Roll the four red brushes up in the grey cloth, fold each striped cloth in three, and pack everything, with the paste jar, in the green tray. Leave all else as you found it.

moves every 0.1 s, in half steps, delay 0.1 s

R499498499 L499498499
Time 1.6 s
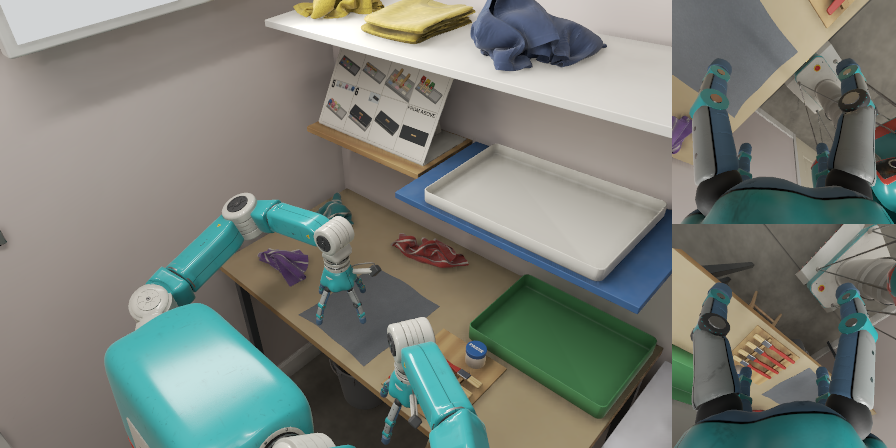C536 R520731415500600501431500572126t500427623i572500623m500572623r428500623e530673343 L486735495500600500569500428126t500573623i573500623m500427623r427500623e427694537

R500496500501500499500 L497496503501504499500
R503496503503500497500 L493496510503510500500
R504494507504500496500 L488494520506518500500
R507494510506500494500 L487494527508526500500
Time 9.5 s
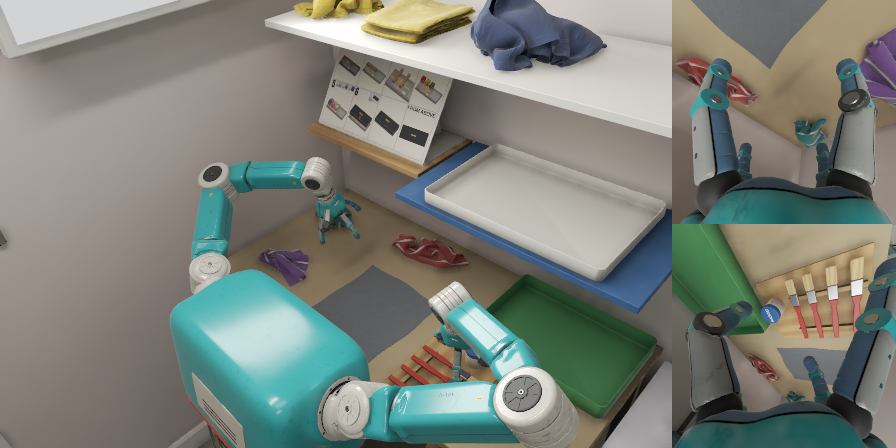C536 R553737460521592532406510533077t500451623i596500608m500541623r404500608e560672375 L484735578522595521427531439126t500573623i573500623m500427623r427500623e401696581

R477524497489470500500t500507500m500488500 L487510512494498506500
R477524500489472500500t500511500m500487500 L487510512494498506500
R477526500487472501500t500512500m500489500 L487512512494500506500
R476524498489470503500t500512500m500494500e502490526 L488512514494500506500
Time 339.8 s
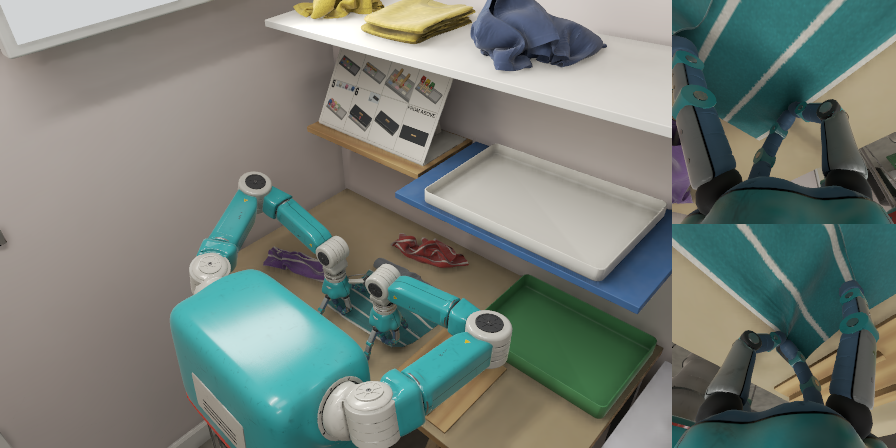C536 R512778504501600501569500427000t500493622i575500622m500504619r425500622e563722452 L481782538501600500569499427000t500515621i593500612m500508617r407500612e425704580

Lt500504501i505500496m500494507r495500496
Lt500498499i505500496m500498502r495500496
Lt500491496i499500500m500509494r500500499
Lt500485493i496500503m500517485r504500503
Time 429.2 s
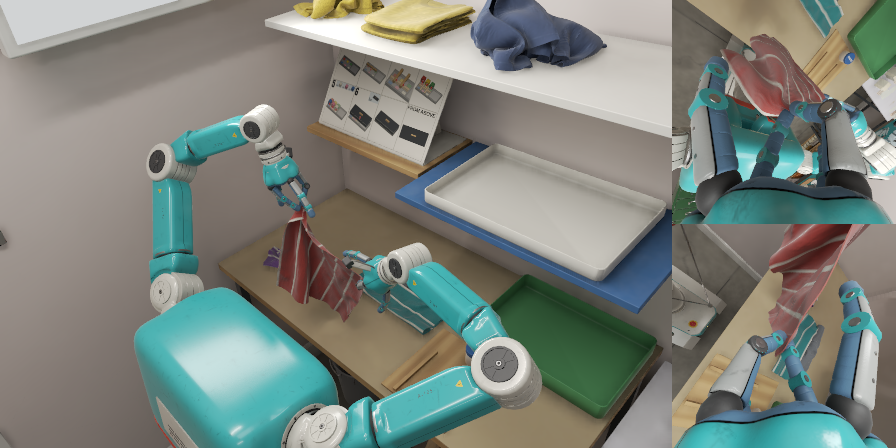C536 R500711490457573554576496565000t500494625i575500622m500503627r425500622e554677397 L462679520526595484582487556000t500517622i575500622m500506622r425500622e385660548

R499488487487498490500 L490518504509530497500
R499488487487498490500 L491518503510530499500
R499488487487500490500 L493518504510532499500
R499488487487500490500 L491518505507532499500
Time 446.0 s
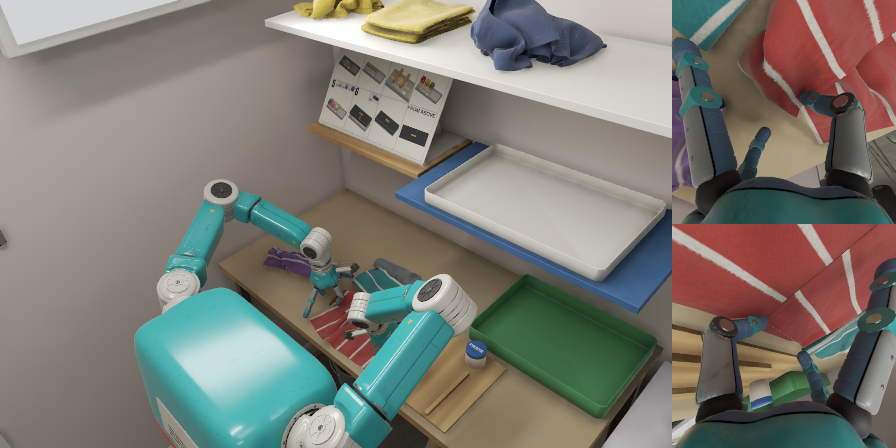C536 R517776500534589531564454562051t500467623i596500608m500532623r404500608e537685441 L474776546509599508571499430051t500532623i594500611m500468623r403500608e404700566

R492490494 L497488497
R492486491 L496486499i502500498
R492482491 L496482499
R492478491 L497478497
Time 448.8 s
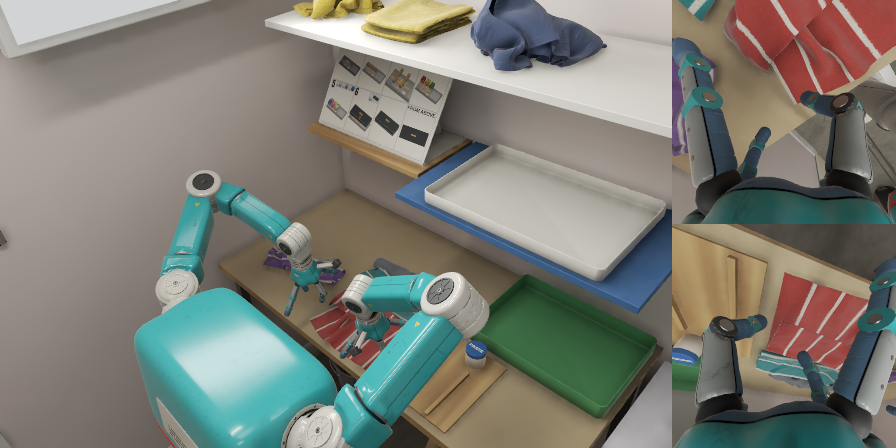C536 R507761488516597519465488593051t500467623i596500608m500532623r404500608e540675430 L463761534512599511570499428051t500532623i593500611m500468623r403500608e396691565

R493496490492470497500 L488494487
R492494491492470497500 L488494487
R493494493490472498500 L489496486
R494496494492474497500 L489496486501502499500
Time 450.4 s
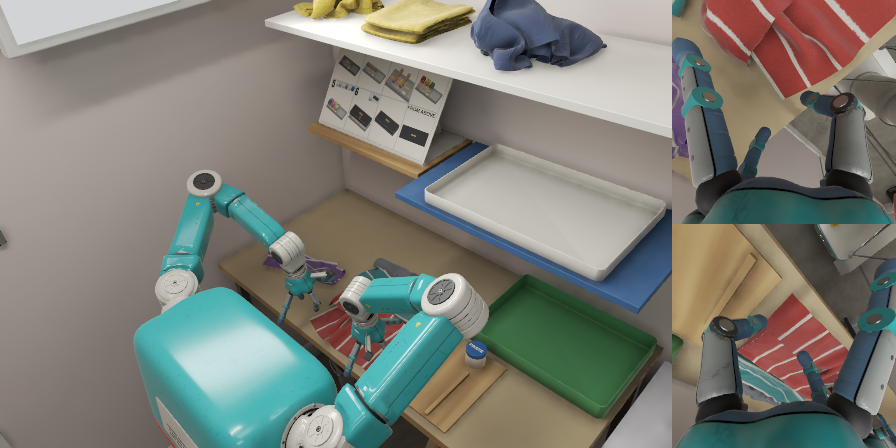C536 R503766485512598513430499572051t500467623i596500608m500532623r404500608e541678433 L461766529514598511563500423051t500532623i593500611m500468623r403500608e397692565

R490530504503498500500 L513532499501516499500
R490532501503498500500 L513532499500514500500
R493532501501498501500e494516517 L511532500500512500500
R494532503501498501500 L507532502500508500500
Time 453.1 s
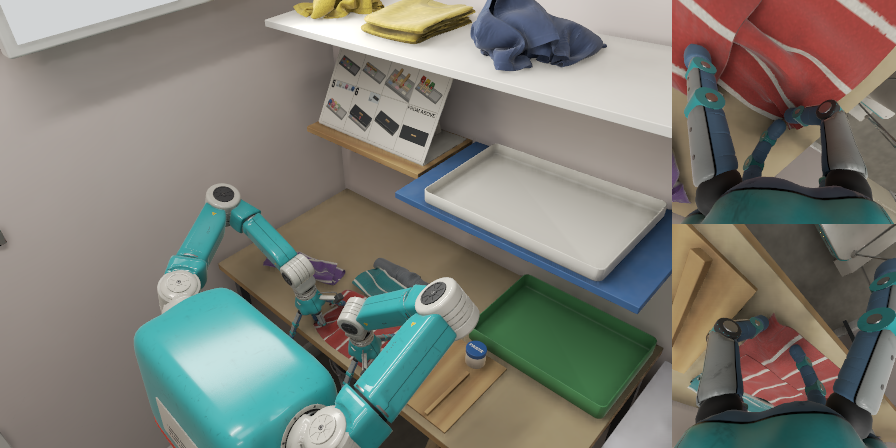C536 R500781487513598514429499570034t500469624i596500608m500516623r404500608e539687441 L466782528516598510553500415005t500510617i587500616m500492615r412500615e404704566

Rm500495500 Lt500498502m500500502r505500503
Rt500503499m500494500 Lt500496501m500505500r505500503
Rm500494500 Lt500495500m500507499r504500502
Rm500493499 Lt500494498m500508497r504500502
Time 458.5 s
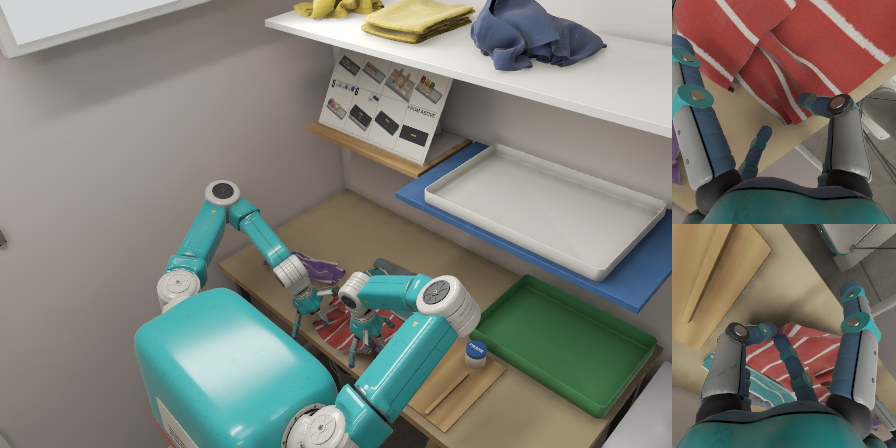C536 R502769493512599511431500572000t500480623i576500622m500494621r425500622e539684439 L466778526524595518564499423046t500530623i596500609m500470623r408500612e406702566

L499516499
L499514499
L499510499r497500497
L500506500r497500497
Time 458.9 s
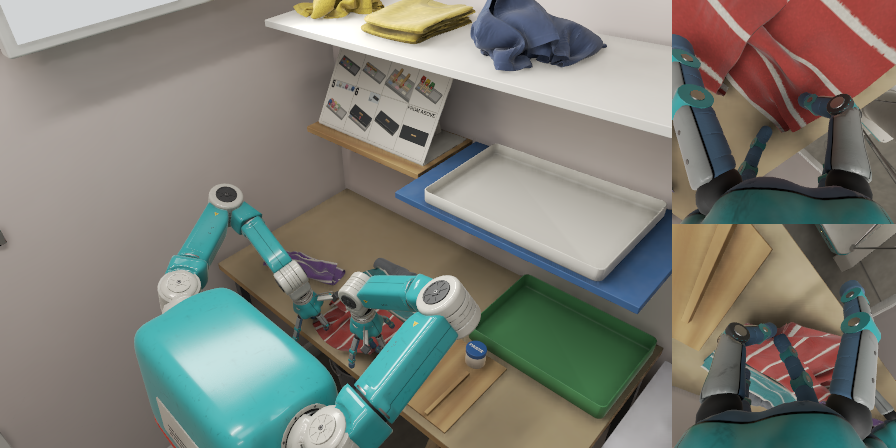C536 R502769493512599511431500572000t500480623i576500622m500494621r425500622e539684439 L466781526524595518564499423046t500530623i596500609m500470623r407500611e406704566

L500508500
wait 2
L499506499t500495500m500503501
L500506497
hold
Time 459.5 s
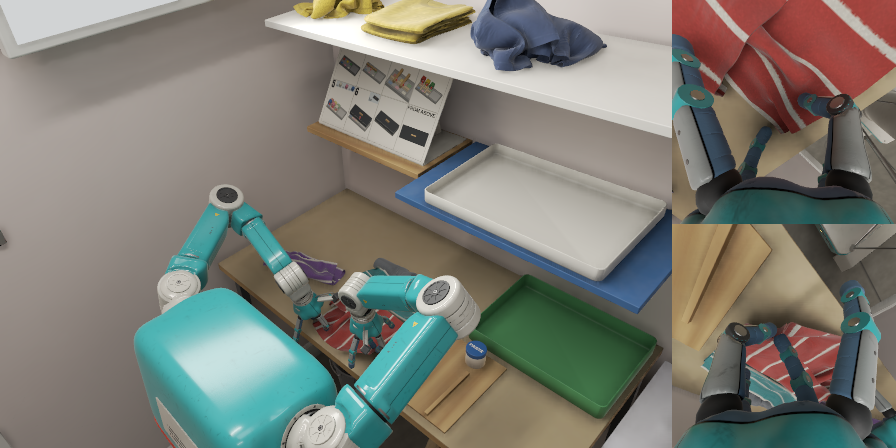C536 R502769493512599511431500572000t500480623i576500622m500494621r425500622e539684439 L466781526524595519564499423046t500528623i596500609m500469623r407500612e407704566

Lt500494500
L501508499t500494500
Lm500505500
L501508499t500493499m500501500
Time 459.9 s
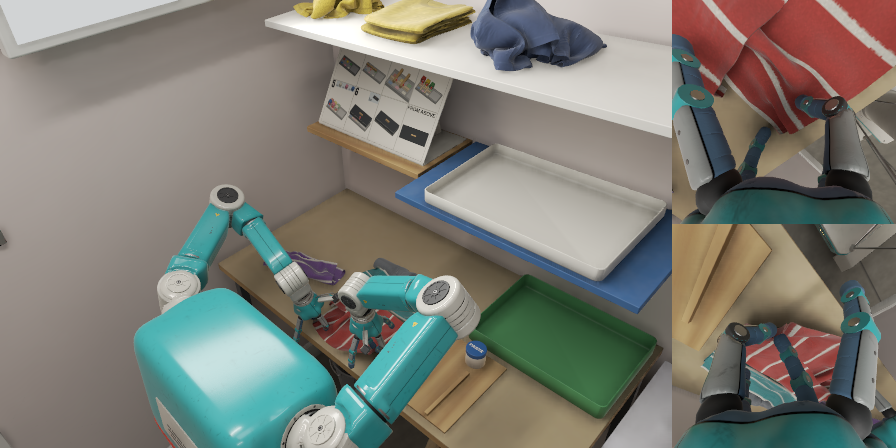C536 R502769493512599512431500572000t500480623i576500622m500494621r425500622e539684439 L467781526524595519564499423044t500525624i596500609m500468623r407500612e407704566

Lt500492499
L501508499m500501500
Lt500493499m500501500
Lt500493499m500501500
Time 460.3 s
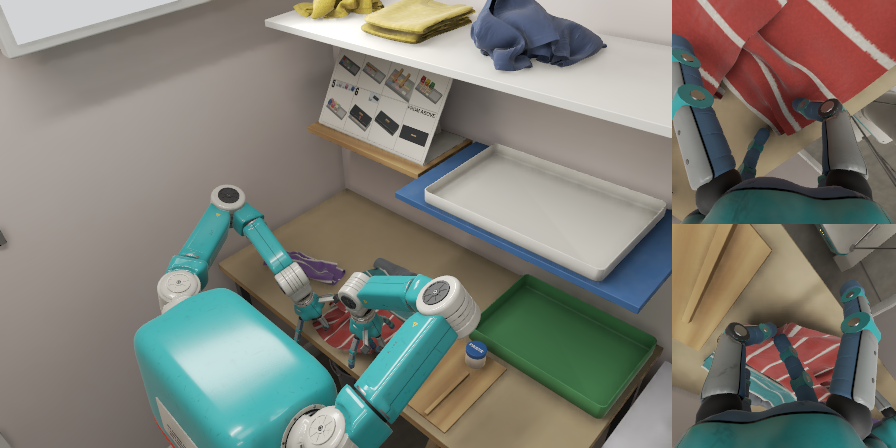C536 R502769493512599512431500572000t500480623i576500622m500494621r425500622e539684439 L467781525524595518564498423043t500520624i596500609m500464623r407500612e408705566

L499508501t500493499m500501500
Lt500496499m500501500
Lt500492496i499500501m500510498r497500498
Lt500487493i495500504m500519495r499500500
Lt500483490m500527491r503500502
Lt500488493i495500504r506500505
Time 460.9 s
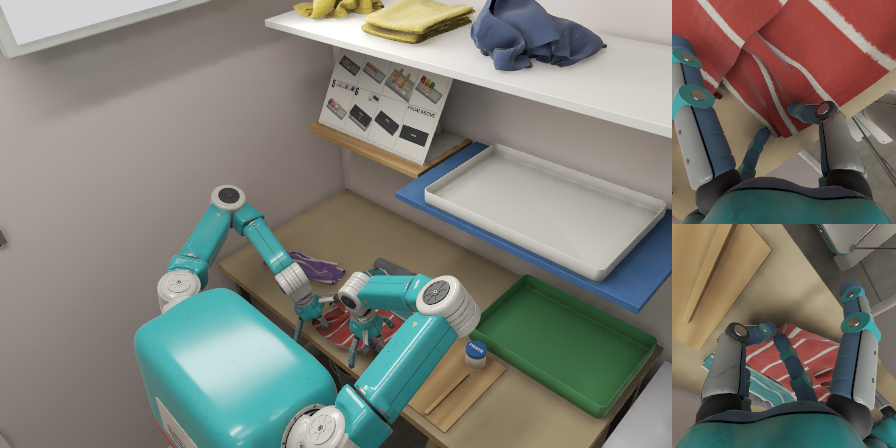C536 R502769493512599511431500572000t500480623i576500622m500494621r425500622e539684439 L467782526524595519564499423026t500510619i594500611m500471621r406500611e408705566

Lt500492496i495500504m500516494r506500504
Lt500499502i495500504m500502501r504500503
L499496499t500500503i494500504m500499503
Lt500500503i494500504r504500503
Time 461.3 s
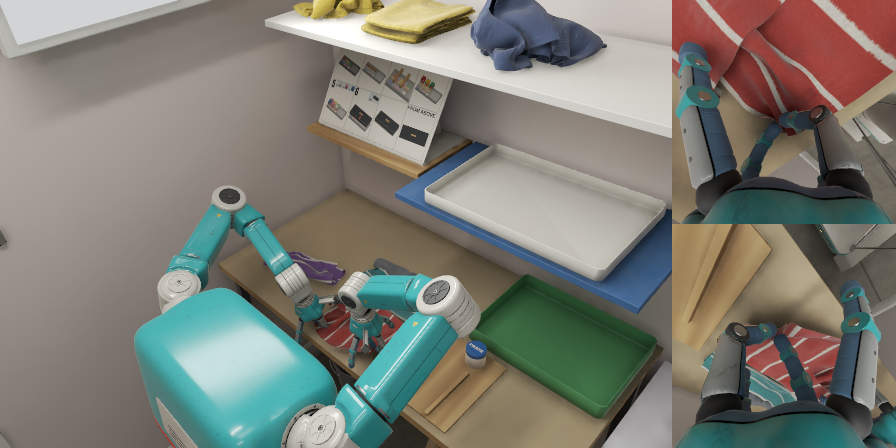C536 R502769493512599511431500572000t500480623i576500622m500494621r425500622e539684439 L467782525524595518564499423003t500502617i588500615m500486617r413500616e408705566

L500496500t500497502i494500504m500501501r502500501
L500494500i494500503m500503500e503492500
L499492501t500495499m500506498
L497488500t500497499i497500502m500503499
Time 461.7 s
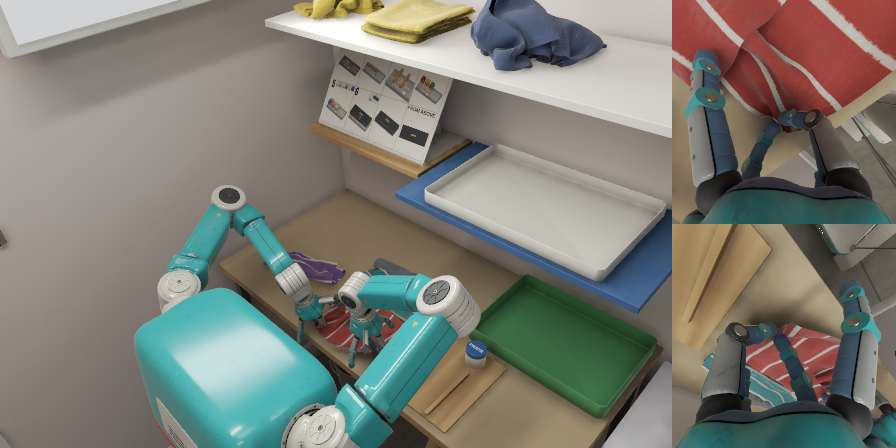C536 R502769493512599511431500572000t500480623i576500622m500494621r425500622e539684439 L467782525524595518564499423001t500500620i581500620m500486619r419500620e408704566

L499486499i496500502
L499486499m500503499
L499486499i498500501
Li499500500
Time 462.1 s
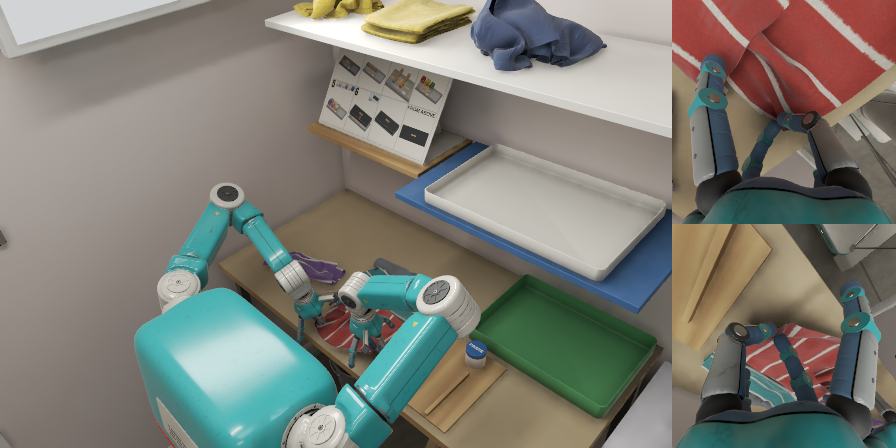C536 R502769493512599511431500572000t500480623i576500622m500494621r425500622e539684439 L467779525524595518564499423000t500499620i577500622m500486620r420500620e407702566

L499494499i499500500
hold
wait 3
L501498499
hold
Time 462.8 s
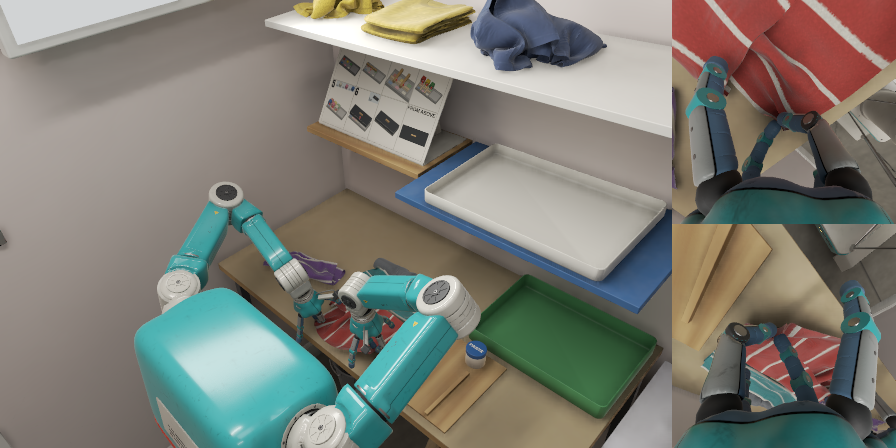C536 R502769493512599511431500572000t500480623i576500622m500494621r425500622e539684439 L467779525524595518564499423000t500499620i575500622m500486620r420500620e407702566

L500498500
hold
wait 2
R499498499500502500500 L497490503
L496480504500498503500
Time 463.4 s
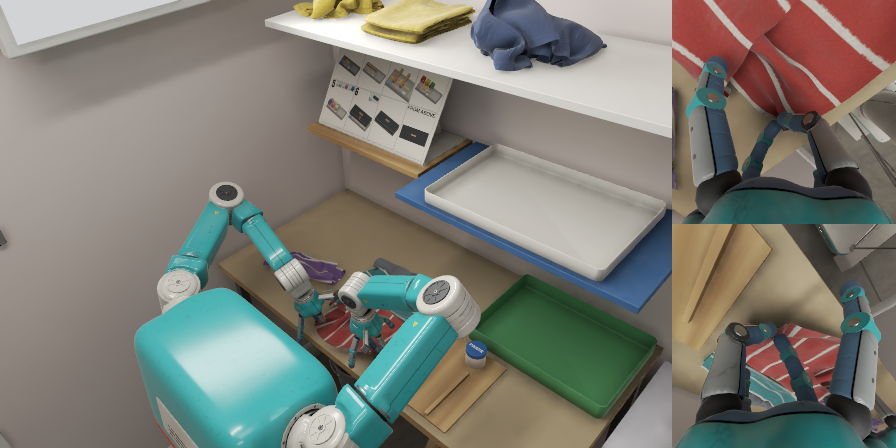C536 R502769493512599511431500572000t500480623i576500622m500494621r425500622e539684439 L467779526524595518564499423000t500499620i575500622m500486620r420500620e407702566

R497496500500504500500 L496476504499498504500
R497496500501504501500 L496478507499498504500
R497498500501504501500 L498480510499498504500
R499498499500504500500 L501478510497496506500
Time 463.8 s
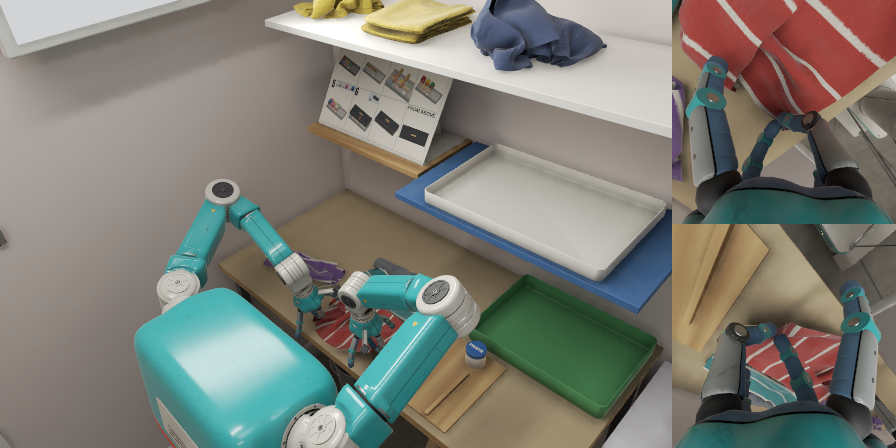C536 R502769494512599511433499574000t500480623i576500622m500494621r425500622e539684439 L466774527521596517565500424000t500499620i575500622m500486620r420500620e405699565

R500498500500504500500 L501480510496496504500
R499496501 L501480510496496504500
R497496500500504500500 L503480511497494506500
R497496500501504501500 L504480510497494506500
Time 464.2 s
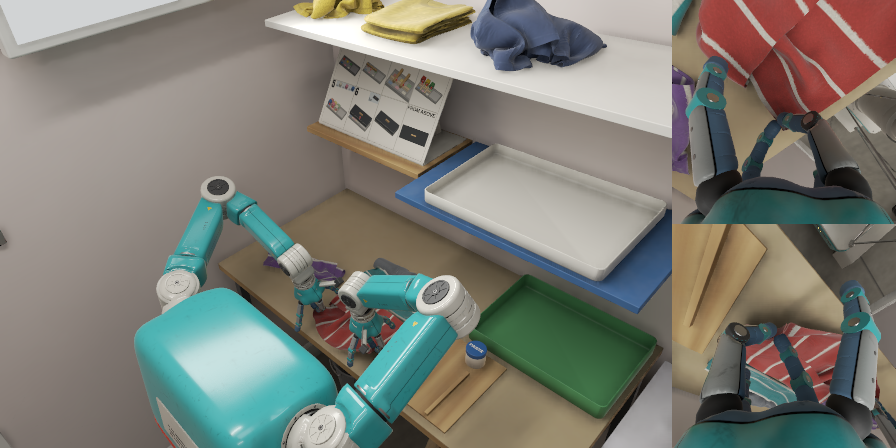C536 R502769494512599511435499576000t500480623i576500622m500494621r425500622e539684439 L467770530517597515567500426000t500499620i575500622m500486620r420500620e403696565

R501494504501504501500 L504484510496498504500
R504490507500504500500 L505486511496500504500
R508484511499506501500 L510484513496500504500
R512482516499506504500 L512482516496500504500
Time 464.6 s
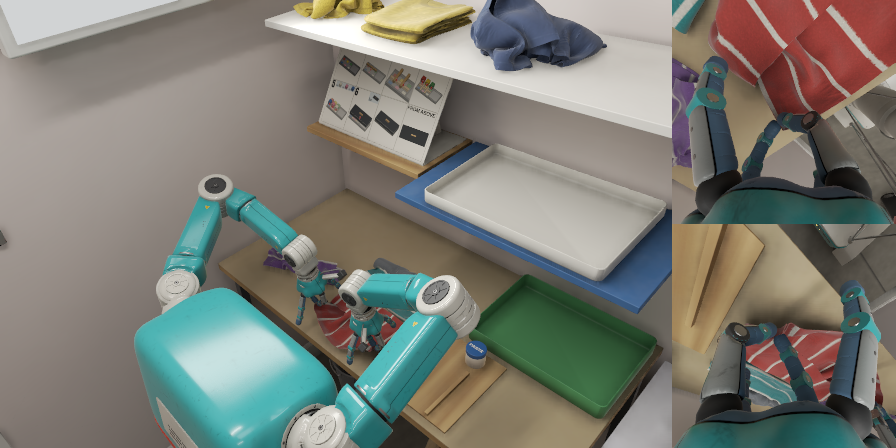C536 R503767495512599511438499578000t500480623i576500622m500494621r425500622e539684439 L468767532513598512569500428000t500499620i575500622m500486620r420500620e403695565

R515484519499504504500 L515484519496500504500e503492497
R514486517497502503500e511526500 L515486519496500504500e506492497
R508490517497500503500e537594501 L514488514496500504500
R511492512499502501500e544618497 L512492513
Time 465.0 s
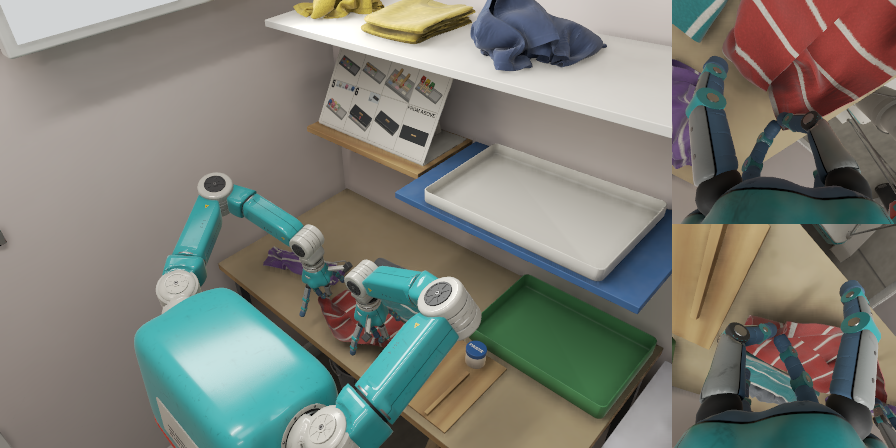C536 R505764499509599509440499580000t500480623i576500622m500494621r425500622e543694439 L471764536510599509569500428000t500499620i575500622m500486620r420500620e403694564

R513496502t500509496m500493496e521570496 L514494512499500504500
R503494500t500508497m500495498e507518496 L506494506
Rm500495497 L499496501500500500500
hold
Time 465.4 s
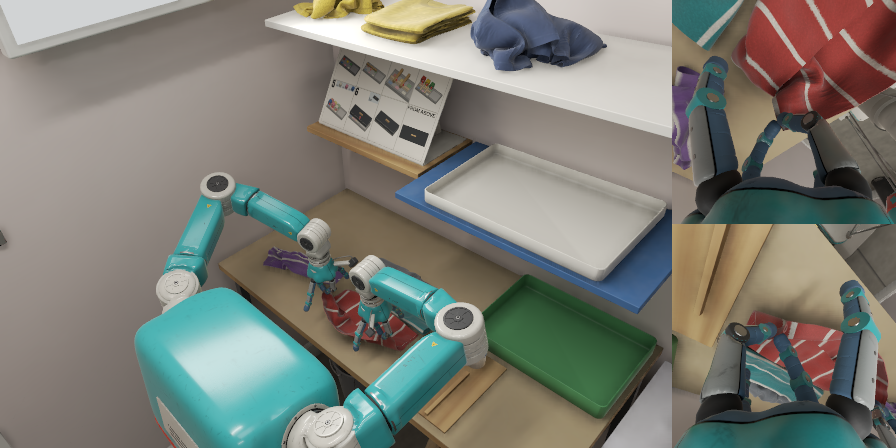C536 R507764500509599508441499581000t500480623i576500622m500494621r425500622e546702439 L473764538507599507569500427000t500499620i576500622m500486620r420500620e405694564

Rm500494497
L499496499
hold
R499498499m500493496
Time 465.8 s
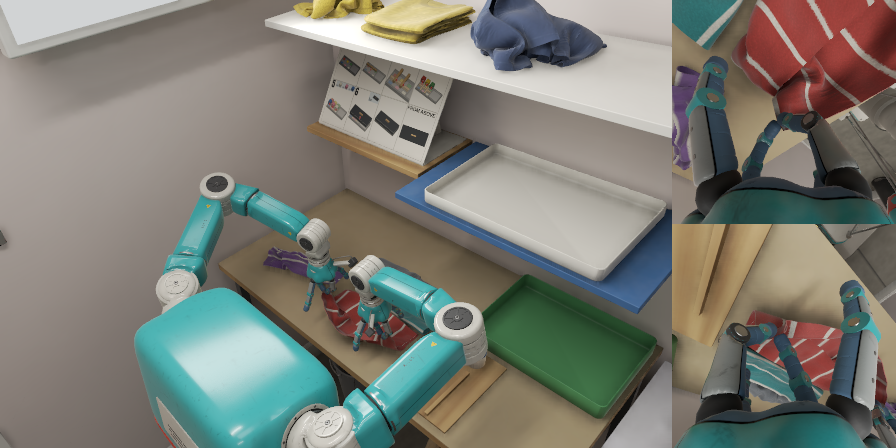C536 R507764500509599508441499581000t500480623i576500622m500494622r425500622e546702439 L473764538508599507569500427000t500499620i576500622m500486620r420500620e405694564

R503498500503504500500 L503496503
R508496506503510500500t500509496 L507496507
R513494510504516499500 L513496510499500501500
R517494514506518497500 L515496513497500503500
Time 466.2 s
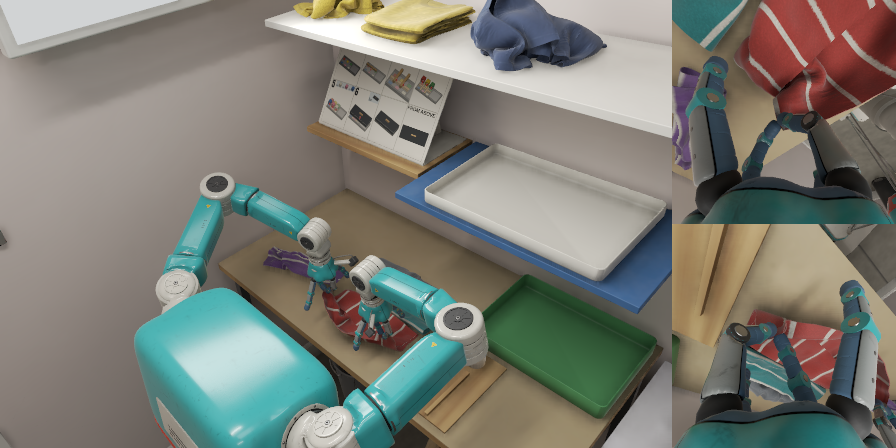C536 R509764501509599509445498583000t500480623i576500622m500494622r425500622e546702438 L474764540507599507569500427000t500499620i576500622m500486620r420500620e405694564

R518494516506520497500 L515498513497500503500
R518496516506520500500 L515500513497500503500
R518498516506518500500 L515502516497500503500
R518502516504516499500 L515502516497500503500
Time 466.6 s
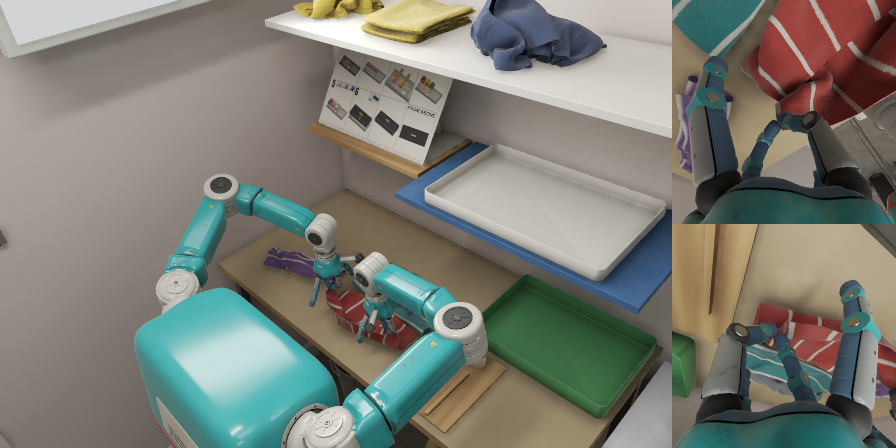C536 R513763505512599512458494590000t500480623i576500622m500494622r425500622e546702439 L478764543505600505569500428000t500499620i576500622m500486620r420500620e408695564

R517504514503514500500 L517502514497500503500
R517504514503514500500 L515504513497500503500
R517506514503512500500 L515508513497500503500
R514510514501510501500 L514510512497500503500
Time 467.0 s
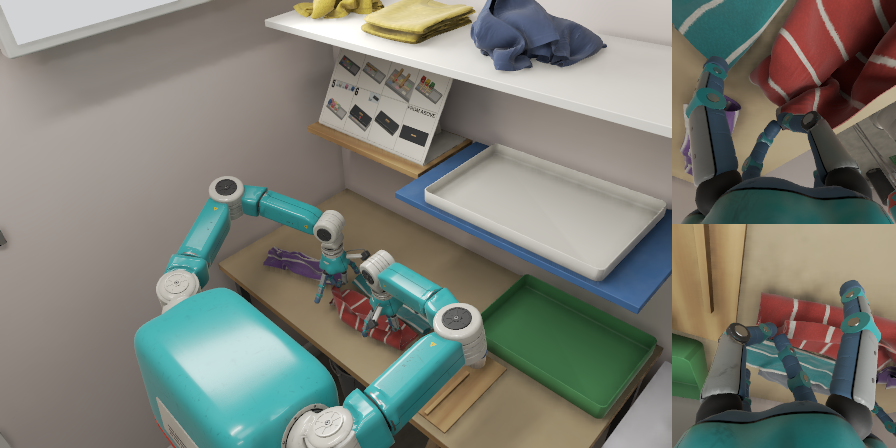C536 R517765509513598513468492594000t500480623i576500622m500494622r425500622e545704440 L482765546502600502569500428000t500499620i576500622m500486620r420500620e411698564

R515512513501508501500 L512510513
R515510513503508500500 L512510513499500501500
R514512512 L513512510499500501500
R513514510500504500500 L510514510499500501500
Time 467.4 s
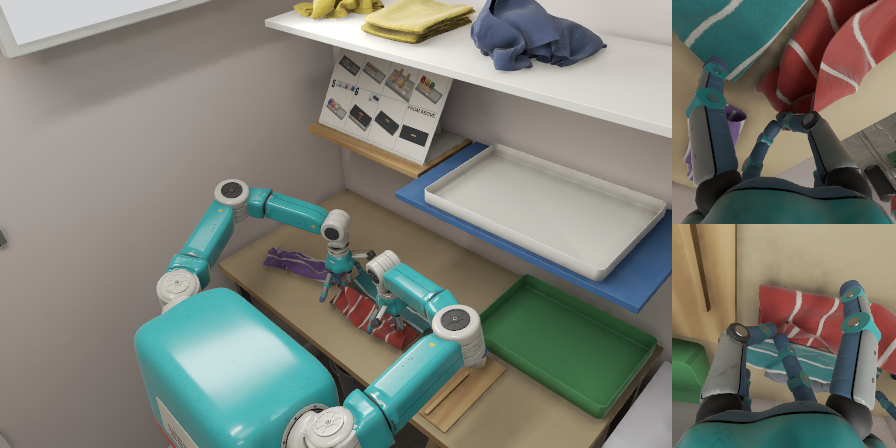C536 R520768512513598513474491596000t500480623i576500622m500494622r425500622e545706440 L485768549501600500569500428000t500499620i576500622m500486620r419500620e414700563

R511514509 L508514509499500501500
R508512509500502500500 L507510507
R507510504 L506506506
R504506501 L504504504500500500500
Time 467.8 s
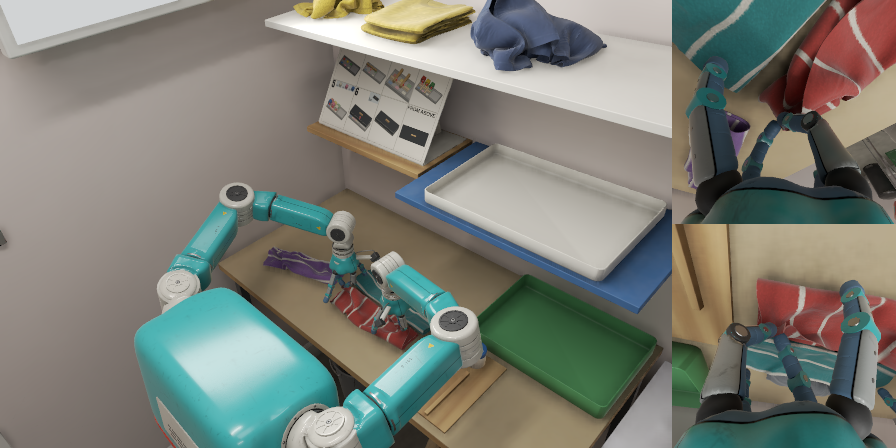C536 R523771514513598513476491597000t500480623i576500622m500494622r425500622e544708442 L487772551500600499569500428000t500499620i576500622m500486620r419500620e416702563

hold
R499498501
hold
hold
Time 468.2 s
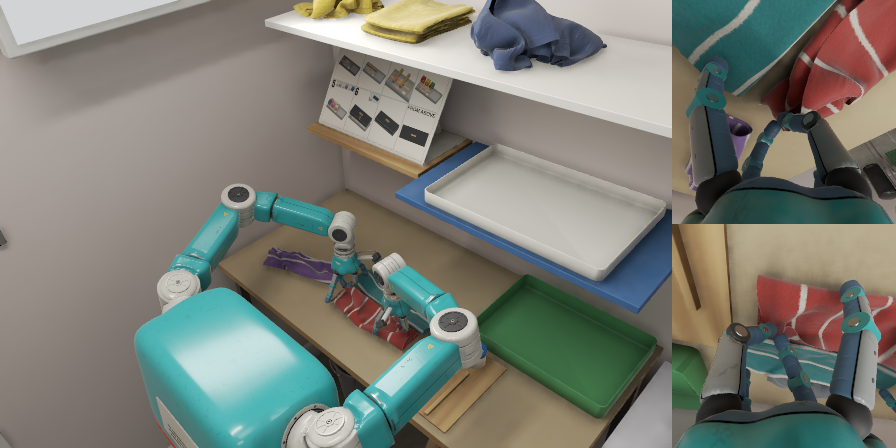C536 R523772514513598513476491597000t500480623i576500622m500494622r425500622e544709442 L487772552500600499569500428000t500499620i576500622m500486620r419500620e417703563

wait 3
R500496500
hold
R499496499
hold
hold
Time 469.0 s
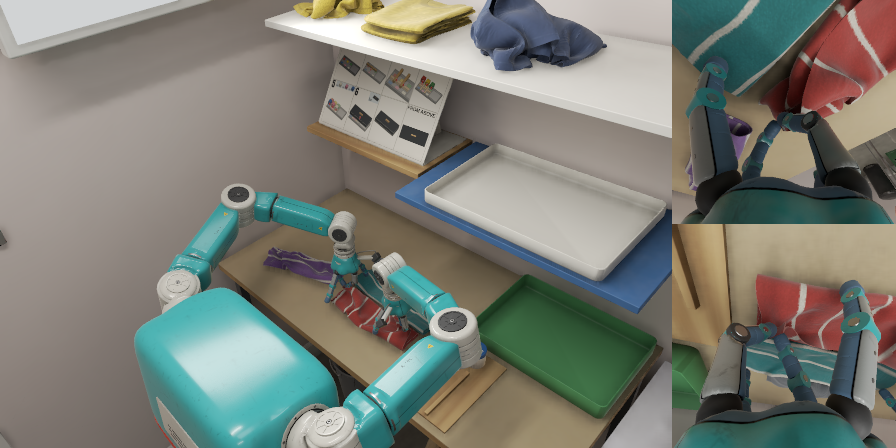C536 R523772514513598513476491597000t500480623i576500622m500494622r425500622e544709442 L487772552500600499569500428000t500499620i576500622m500486620r419500620e417703563

hold
Rt500507497i501500499m500496498r498500499 Lt500499500i501500500m500502499
Rt500501498i509500495m500510503r491500495 Lt500511503i509500496m500496501r491500494
Rt500493499i515500492m500530504r482500490 Lt500521503i514500492m500488503r486500490
Rt500489500i515500491m500533501r485500491 Lt500528502i516500489m500485503r488500491
Ri511500492m500527500r489500492 L500498497t500520501i513500490r494500495
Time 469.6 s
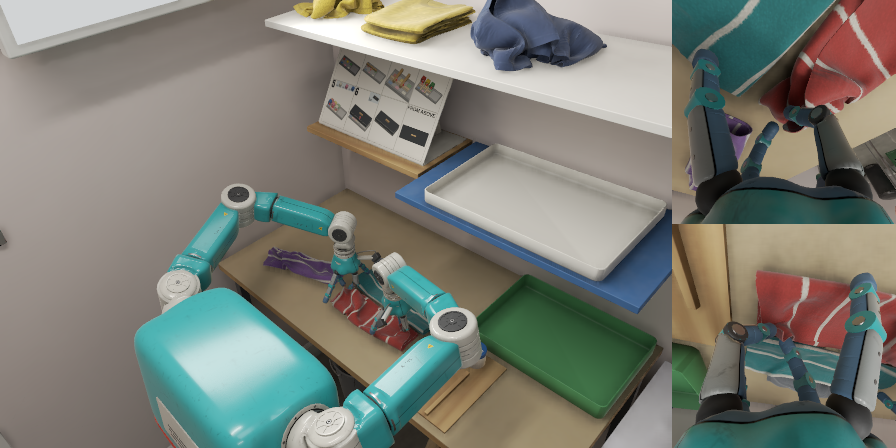C536 R523772514513598513476491597025t500475622i589500615m500513625r410500614e544709442 L487772552500600499569500428028t500518623i588500615m500477622r409500613e417703563

Ri507500494m500517498 Lt500512500r496500496
Ri507500494 Lr496500497
Rm500504499r497500498
Ri503500497
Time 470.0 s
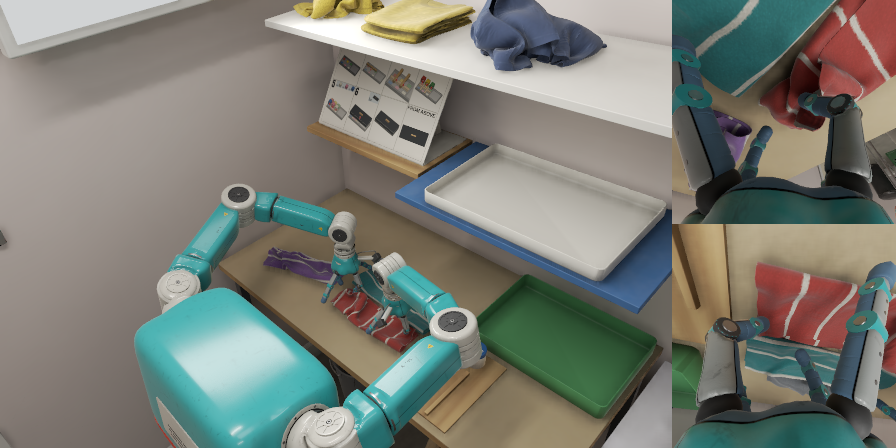C536 R523772514513598513476491597046t500470623i595500609m500529623r409500613e544709442 L487772552500600499569500428046t500530623i596500609m500471623r404500609e417703563

Rr497500497
Rr496500496
hold
hold
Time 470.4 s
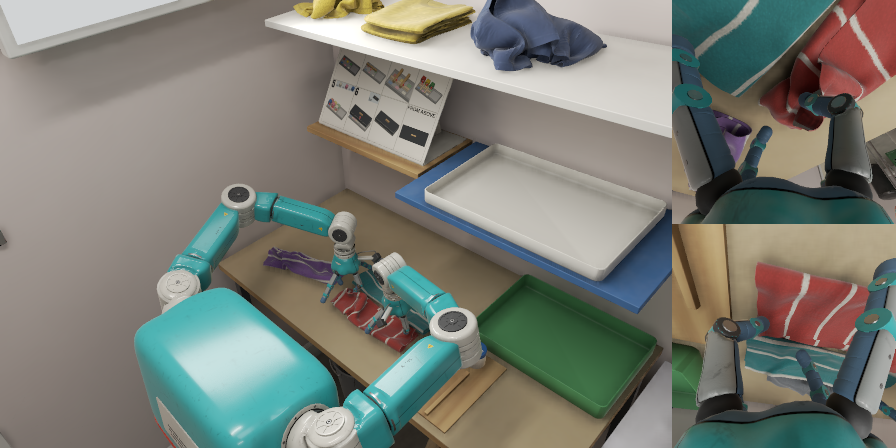C536 R523772514513598513476491597046t500470623i596500609m500529623r405500609e544709442 L487772552500600499569500428046t500530623i596500609m500471623r404500608e417703563

R499496499 L499496499
R499494499 L499494499
R499492499 L497492500
R499492499 L499492499
R499490499 L499490499
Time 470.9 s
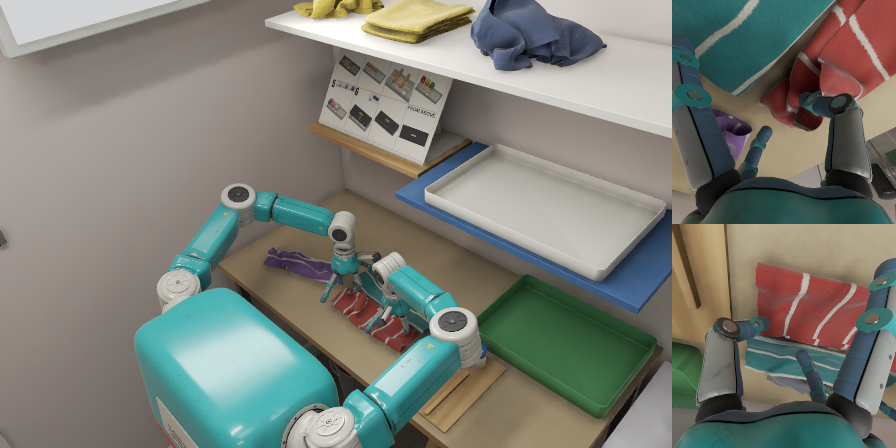C536 R523771514513598513476491597046t500470623i596500608m500529623r404500608e544708442 L487772552500600499569500428046t500530623i596500609m500471623r404500608e416702563

R500490500 L500488500
R500488500 L500488500
R499486499 L499486499
R499482496 L497482497
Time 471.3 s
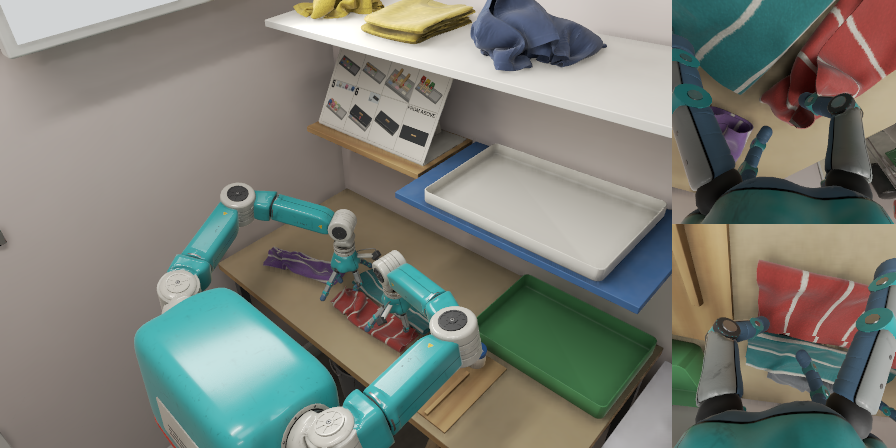C536 R523770515513598513476491597046t500470623i596500608m500529623r404500608e544707442 L487770552500600499569500428046t500530623i596500609m500471623r404500608e416701563

R497480494 L496480496
R497478494 L494478497501500499500
R497474491 L490474498503500497500
R496466487 L489466497504500496500
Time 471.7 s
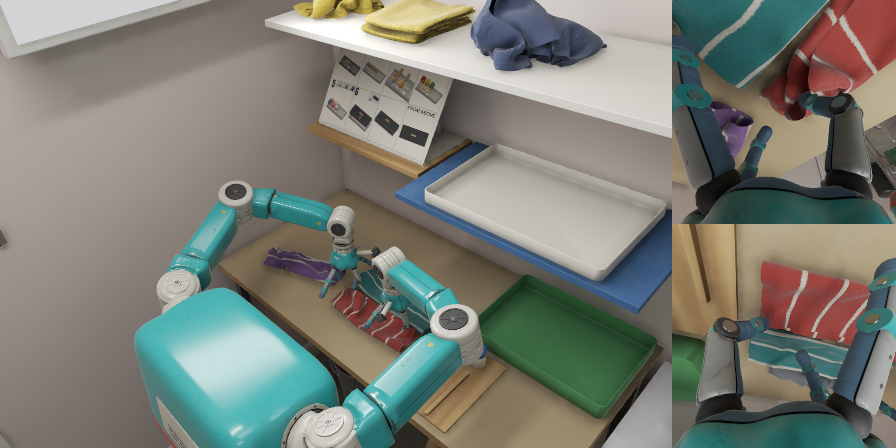C536 R523766514513598513476491597046t500470623i596500608m500529623r404500608e545705440 L487766551500600500569500427046t500530623i596500609m500471623r404500608e414699563

R496462484 L489462497504500496500
R499464484 L489464497504500496500e484474498
R497472489 L492470497503500497500
R497478491 L493478498503500497500
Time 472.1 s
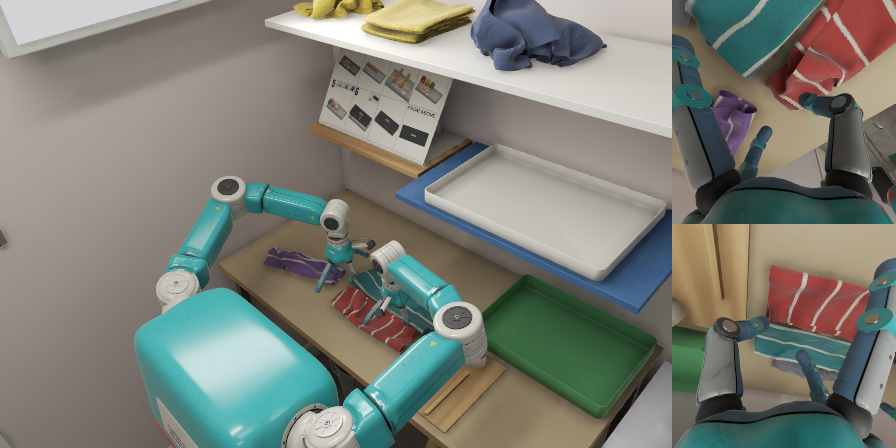C536 R523759511513598513476491597046t500470623i596500608m500529623r404500608e546701438 L484759551504600503569500427046t500530623i596500609m500471623r404500608e411694563

R499484496 L494484497
hold
L499496499
hold
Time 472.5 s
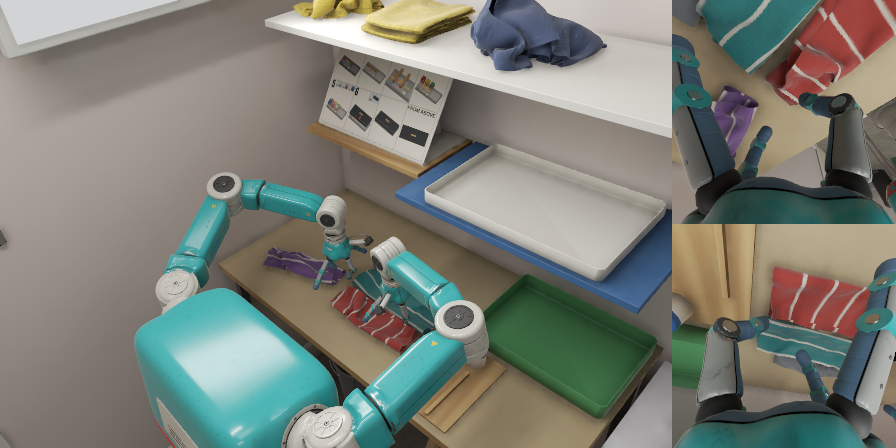C536 R523756510513598513476491597046t500470623i596500608m500529623r404500608e546700438 L484756551504600504569500427046t500530623i596500609m500471623r404500608e410693563

R499498499
R499498499500504500500t500504500m500495500 Lt500499500m500502500
R500500497501512501500 L499500499t500495499i498500502m500508498r502500502
R500500497501520504500t500504500 L499502499t500499500i501500500m500502500r501500500
